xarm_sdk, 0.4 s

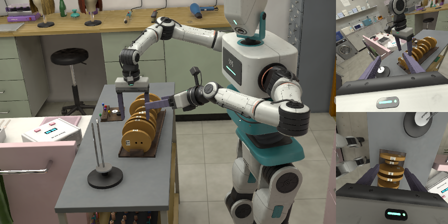R 527 -98 167, 0 0 -100, 94 -33 0, 92. L 466 85 300, 62 -70 -35, -77 -62 -14, 83. Base. Camera 725 1531 994, -18 -88 -45, -97 23 -6
right.set_servo_cartesian([526.7, -97.7, 166.6, 179.9, 0.1, 70.7])
right.set_gripper_position(611)
left.set_servo_cartesian([465.6, 84.7, 300.4, -158.9, -67.8, -70.7])
left.set_gripper_position(553)
base.move(0.0, 0.0, 0.0)

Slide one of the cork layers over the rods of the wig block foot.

right.set_servo_cartesian([527.3, -96.4, 141.5, 179.9, 0.2, 70.7])
left.set_servo_cartesian([465.6, 84.5, 300.7, -159.0, -67.8, -70.6])
